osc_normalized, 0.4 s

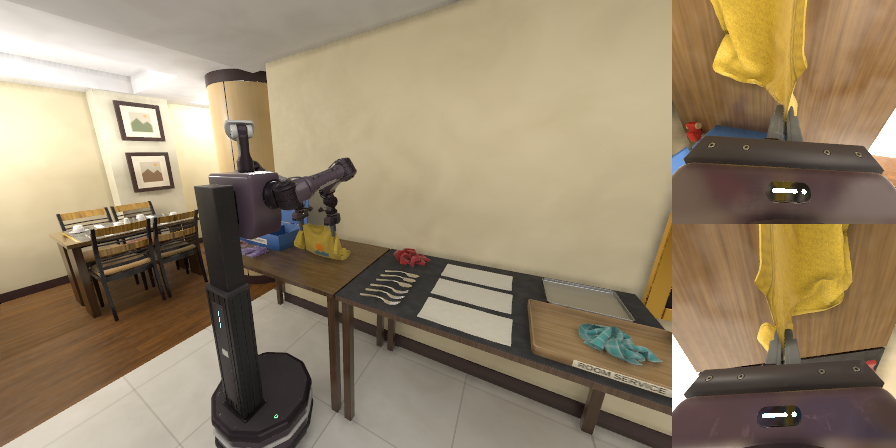R 539 -121 190, 11 0 -99, 99 1 11, 3. L 537 130 190, 11 0 -99, -99 -1 -11, 2. Base. Camera -664 -966 656, 80 55 -26, 56 -83 -3

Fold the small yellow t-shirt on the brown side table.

[-0.366, -0.005, -0.341, -0.005, 0.158, -0.001, 1.00, -0.370, -0.004, -0.340, -0.001, 0.160, 0.001, 1.00, 0.000, 0.000, 0.000]
